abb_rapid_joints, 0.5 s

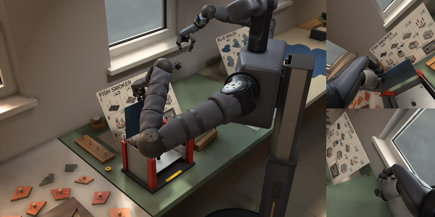R joints 81 93 -63 124 86 -69 23, 439 -380 332, 0 0 -100, 98 17 0, 22, tips 15 28 125, 24 65 125, 6 66 126, -10 40 66, -22 39 60. L joints 69 49 -54 134 59 -91 48, 455 134 304, 7 2 -100, -91 41 -6, 0, tips 15 -40 124, 24 -53 125, 6 -54 125, -10 -43 56, -22 -41 51. Torso joints 759. Base. Camera -74 1307 1062, 30 -79 -53, -94 -35 -1
T_ROB_R: MoveAbsJ [80.7,92.8,-63.5,123.5,85.9,-69.4,22.9], vmax, fine, tool0;
T_ROB_R: g_MoveTo 22.0;
T_ROB_R: Set_thumb [15.0,28.4,124.6];
T_ROB_R: Set_index [23.7,65.2,125.5];
T_ROB_R: Set_middle [5.9,65.6,125.5];
T_ROB_R: Set_ring [-10.0,39.7,66.2];
T_ROB_R: Set_little [-21.5,39.2,59.7];
T_ROB_L: MoveAbsJ [68.6,48.9,-53.7,133.6,59.1,-90.8,48.2], vmax, fine, tool0;
T_ROB_L: g_MoveTo 0.0;
T_ROB_L: Set_thumb [15.0,-39.9,123.9];
T_ROB_L: Set_index [23.9,-52.7,125.4];
T_ROB_L: Set_middle [5.9,-53.6,125.0];
T_ROB_L: Set_ring [-10.1,-43.1,56.0];
T_ROB_L: Set_little [-21.8,-41.5,50.9];
Set_torso [759.3];
Set_base [0.0,0.0,0.0];

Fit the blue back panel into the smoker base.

T_ROB_R: MoveAbsJ [80.6,92.8,-63.5,123.5,85.9,-69.4,22.8], vmax, fine, tool0;
T_ROB_R: Set_thumb [15.2,28.4,124.6];
T_ROB_R: Set_index [23.7,66.0,125.7];
T_ROB_R: Set_middle [5.8,65.4,125.5];
T_ROB_R: Set_ring [-10.0,39.7,66.4];
T_ROB_R: Set_little [-21.1,39.3,58.8];
T_ROB_L: MoveAbsJ [68.7,48.7,-54.1,134.9,57.8,-91.9,49.9], vmax, fine, tool0;
T_ROB_L: Set_thumb [17.2,-53.7,118.8];
T_ROB_L: Set_index [21.4,-45.2,122.4];
T_ROB_L: Set_middle [5.7,-47.1,121.4];
T_ROB_L: Set_ring [-10.4,-42.5,56.2];
T_ROB_L: Set_little [-21.4,-41.5,50.9];
Set_base [0.1,0.0,0.0];
